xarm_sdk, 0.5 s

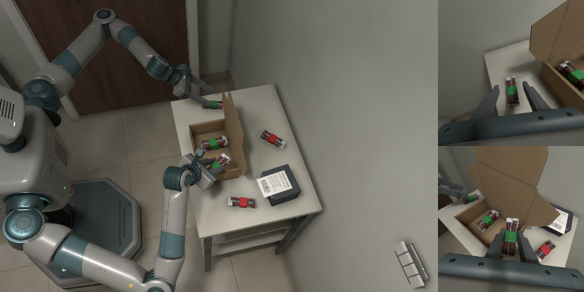R 672 -50 133, 54 46 -71, 61 -79 -5, 34. L 686 301 71, 75 -14 -65, -18 -98 0, 66. Base. Camera 571 -599 1296, 9 47 -88, 99 -13 3
right.set_servo_cartesian([672.1, -50.4, 133.3, -176.3, -44.7, 35.1])
right.set_gripper_position(226)
left.set_servo_cartesian([686.4, 301.3, 71.4, 179.9, -49.8, -10.1])
left.set_gripper_position(438)
base.move(0.0, 0.0, 0.0)

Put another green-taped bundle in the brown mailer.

right.set_servo_cartesian([673.6, 3.2, 116.7, -179.5, -43.3, 12.2])
right.set_gripper_position(7)
left.set_servo_cartesian([686.1, 301.4, 71.1, 179.9, -49.8, -10.0])
base.move(0.1, 0.1, 0.0)
